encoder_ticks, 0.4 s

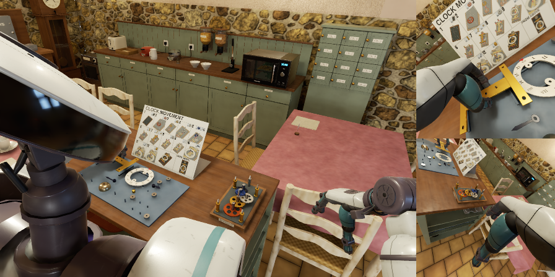R joints 10 55 26 124 75 -89 -10, 496 -455 252, 0 0 -100, 87 50 -1, 119, tips 21 -14 152, 30 130 154, 6 130 155. L joints 51 50 -27 74 63 -61 -14, 797 515 69, 0 1 -100, -96 28 0, 28, tips 21 -33 153, 33 -81 155, 9 -82 154. Torso joints 542. Base. Camera -109 -245 837, 83 25 -50, 30 -95 3
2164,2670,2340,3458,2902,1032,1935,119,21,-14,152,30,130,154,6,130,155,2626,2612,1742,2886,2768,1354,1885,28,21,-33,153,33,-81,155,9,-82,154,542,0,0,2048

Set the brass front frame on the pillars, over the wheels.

2162,2668,2341,3458,2902,1032,1933,119,21,-14,152,30,130,154,6,130,155,2662,2607,1721,2982,2809,1275,1862,13,24,-60,145,32,-67,151,9,-68,149,542,0,0,2048
